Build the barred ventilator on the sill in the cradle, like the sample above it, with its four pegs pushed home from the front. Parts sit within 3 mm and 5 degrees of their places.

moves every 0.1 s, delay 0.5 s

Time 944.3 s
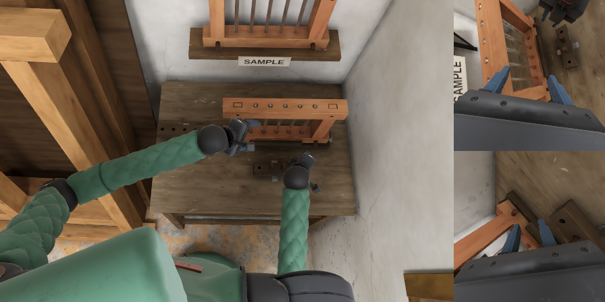C570 R577794354535574558459568439036e549764197 L529751363560572534469561427078e381744305

R478495492479484479500 L510491526479490503500
R479495492479485481500 L509504519485493504500
R479497492479486482500 L508517510492496503500
R480499494479487484500e510502530 L509527503498498501500
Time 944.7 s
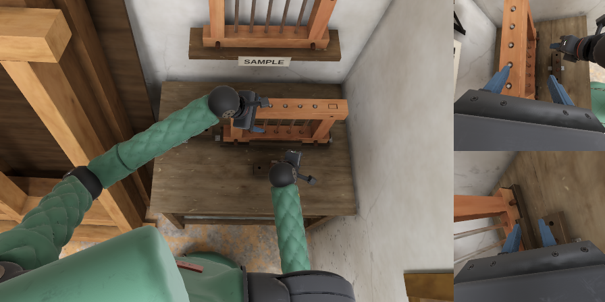C570 R570792352546574549499555417036e563762200 L536739374557581513487525404078e399740316

R487503496484491488500e508501526 L507528499
R494506498490495493500 L506521499
R500511501495497497500 L504513499
R504513502 L502508499
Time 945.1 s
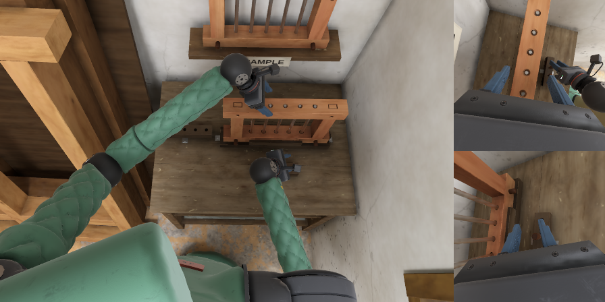C570 R561791349558572537532521408036e570762210 L541740383552585499498500400078e411736321

R505511501 L501503499
R503507501
R500503500
R499500499
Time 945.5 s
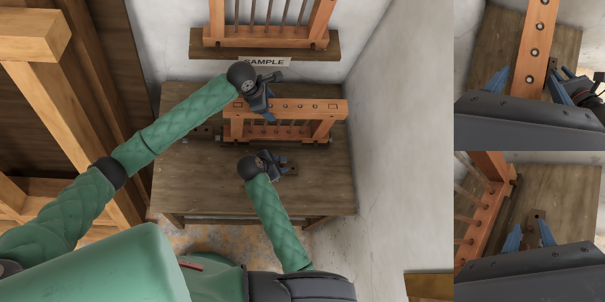C570 R558794348564571530542500409036e573762216 L544751383552585499498500400078e413739319

hold
hold
hold
hold
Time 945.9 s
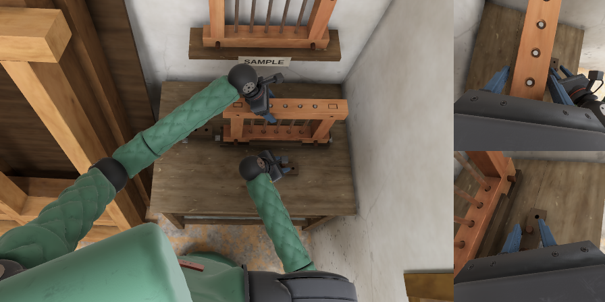C570 R560798349564571530543500410036e573762216 L544752384552585499498500400078e413739318

R499498499 L498498499
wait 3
R499498499500500500464 L499498498500500500460
L499498498500500500460
L499499499500500500460
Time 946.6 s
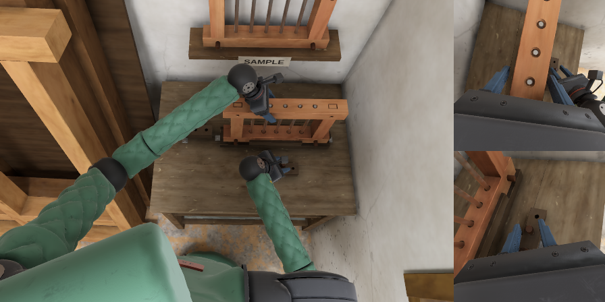C570 R560798349564571530543500409036e573762216 L544752384552585499498500400078e413739318

L499499499500500500460
R499499499 L499499499500500500490
L499499498500500500490
L499499498500500500490
hold
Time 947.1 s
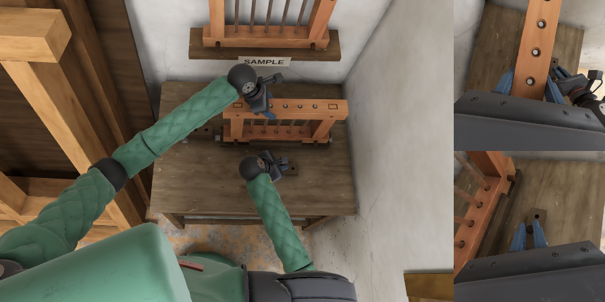C570 R560798349564571530543500409014e573762216 L544752384552585499498500400056e413739318

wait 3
R499490499
R499480499e502500508
R499472500500501500500e503500509
R500470500502502501500e500501508
R503474499508506504500e494502500
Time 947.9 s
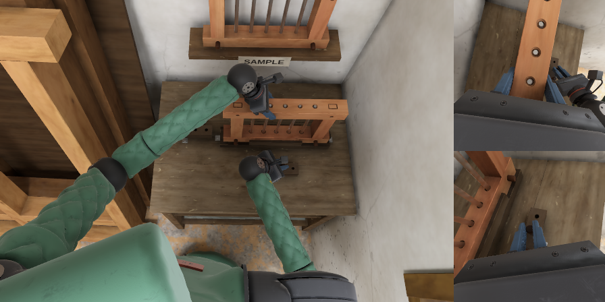C570 R560798349564571530543500409014e573762216 L544752384552585499498500400056e413739318

R506481498513511507500e487503493
R508484498518516510500e480504488
R510485498522519512500e474505486
R510487499522519513500e472505485
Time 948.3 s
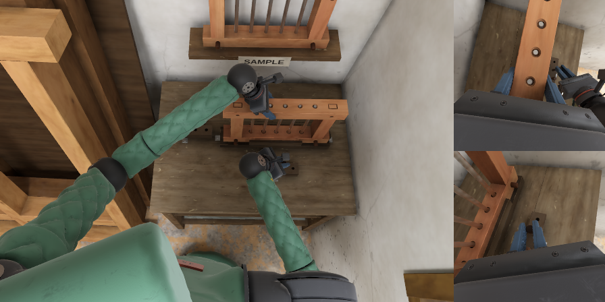C570 R560788349563571530541502409014e574762217 L544752384552585499498500400056e413739318

R511488499522519514500e470504486
R512489500522519515500e470503488
R512490501522519515500e468503490
R513490502522519516500e468503493
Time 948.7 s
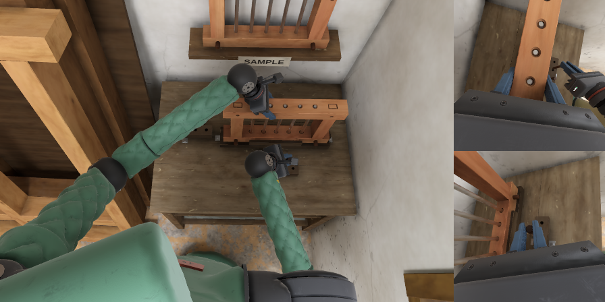C570 R564781349560572535518530406014e566764210 L544752383552585499498500400056e413739318

R514490502522518517500e468503495
R515489503521517518500e470502498
R517487503521517520500e471502501
R519483503520516521500e474502504
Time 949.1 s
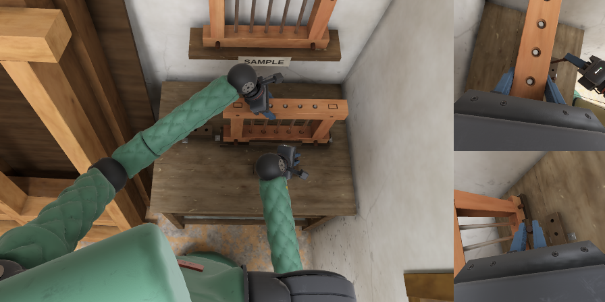C570 R569777349555572542482559421014e552765203 L544752383552585499498500400056e413739318

R520479502519514521500e478502507
R521474501518513522500e484502510
R522470501518512523500e489503514
R522468501516511522500e494504519
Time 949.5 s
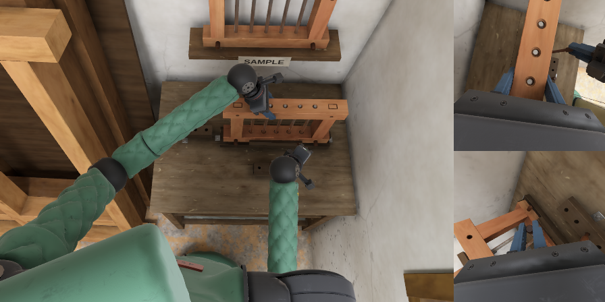C570 R576772351547572551446570453014e539765200 L544752383552585499498500400056e413739318

R520469502512509520500e498504522
R514476505508506515500e501504524
R508484507505503509500
R504491508
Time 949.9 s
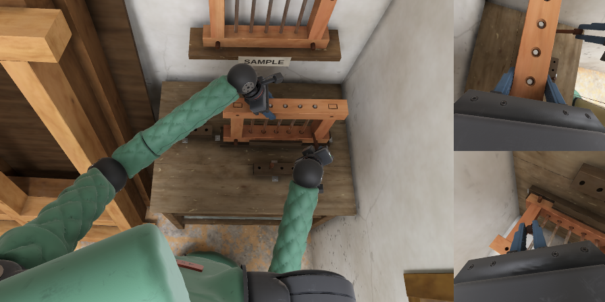C570 R586762351535569563417554486014e531766203 L544752384552585499498500400056e413739318

R500496506
R499498503500500500500
hold
hold
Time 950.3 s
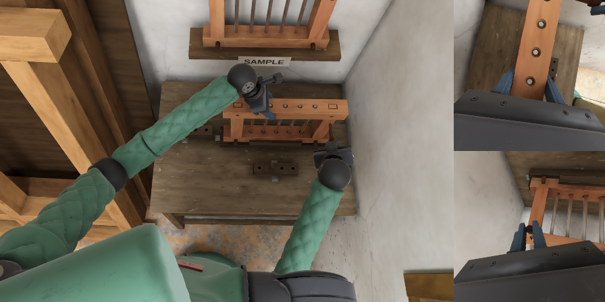C570 R593752354525567570406534501014e531767211 L544752384552585499498500400056e413739318

hold
R499499500
R499500502
R499499503499500500500
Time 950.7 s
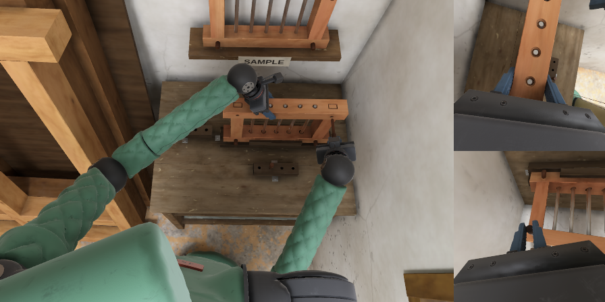C570 R593752356525567570406534501014e531768213 L544752384552585499498500400056e413739318

R499499502499499500500
R499499502
R499499502
R498498505
R498498509
